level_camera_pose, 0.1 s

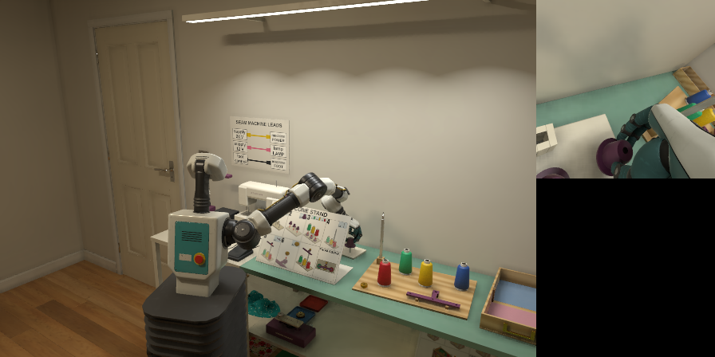R 389 827 1920, -1 100 0, 99 1 -11, 25, tips 15 26 124, 24 66 126, 6 65 125, -10 42 56, -22 42 51. Base. Camera 912, 0 26 97, 100 2 0
R597707730499600500599501489025t500500500i500500500m500500500r500500500l500500500 B500500500

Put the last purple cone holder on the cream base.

R597714730499600500599501489010t502522493i498487496m500491497
